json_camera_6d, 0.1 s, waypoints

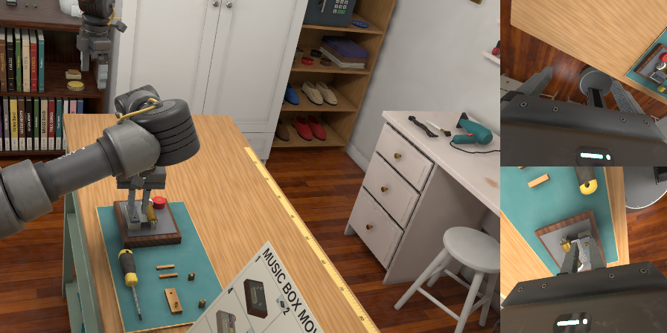R -277 103 1315, -19 84 51, -95 -2 -32, 20. L -439 -256 1497, -20 84 51, 58 52 -63, 110. Base. Camera 910, 20 -84 -51
{"right": {"position": [-0.277, 0.103, 1.315], "rotation": [0.260, 0.545, -0.797, -0.946, -0.022, -0.324], "gripper": 0.020}, "left": {"position": [-0.439, -0.256, 1.497], "rotation": [0.793, -0.168, 0.585, 0.576, 0.517, -0.633], "gripper": 0.110}, "base": [0.000, 0.000, 0.000]}

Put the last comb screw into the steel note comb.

{"right": {"position": [-0.257, 0.123, 1.287], "rotation": [0.741, 0.467, -0.482, -0.642, 0.284, -0.712], "gripper": 0.020}, "left": {"position": [-0.439, -0.256, 1.496], "rotation": [0.793, -0.168, 0.585, 0.576, 0.518, -0.633], "gripper": 0.110}, "base": [0.000, 0.000, 0.000]}
